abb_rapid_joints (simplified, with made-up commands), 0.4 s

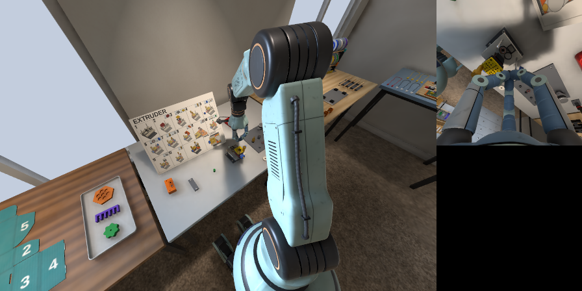R joints 26 24 102 0 53 43, 383 -216 896, -16 -1 -99, 36 -93 -4, 1, tips 0 -7 146, 8 5 146, -8 5 146. Torso joints 221. Base. Head -36 51. Camera 36 166 1463, 51 -37 -78, -59 -81 0
MoveAbsJ [25.9,23.6,102.1,-0.4,53.3,42.8], v10, fine, tool0;
g_MoveTo 1.2;
Set_thumb [0.0,-7.0,146.1];
Set_index [8.0,4.6,146.1];
Set_middle [-8.5,4.6,146.4];
Set_torso [220.8];
Set_base [0.0,0.0,0.0];
Set_head [-36.1,51.1];

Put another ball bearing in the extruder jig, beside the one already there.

MoveAbsJ [24.3,26.6,104.0,-0.3,49.2,43.7], v100, fine, tool0;
g_MoveTo 0.0;
Set_thumb [0.0,-1.9,143.2];
Set_index [1.6,0.4,142.0];
Set_middle [-1.0,0.7,142.2];
Set_base [0.0,-0.2,0.0];
Set_head [-36.0,51.1];
